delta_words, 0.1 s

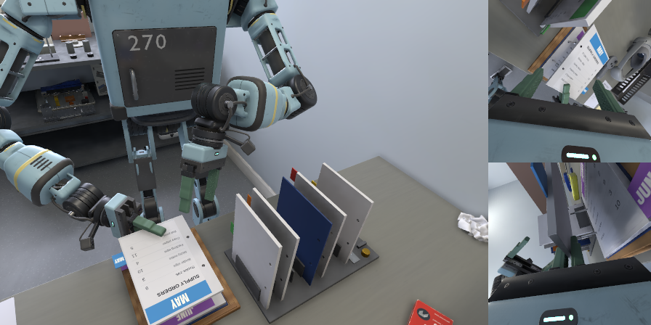R -154 558 454, 93 5 -36, -3 100 6, 7. L -67 464 470, -12 89 -44, -39 -45 -81, 96. Base. Camera 1385, 4 61 80, 100 -7 0

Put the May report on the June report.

R right 8 up 1 away 7 tipnear 1 cw 1 close 7 L right 20 up 36 away 3 tipnear 2 cw 6 tipright 12 close 40 B500500500
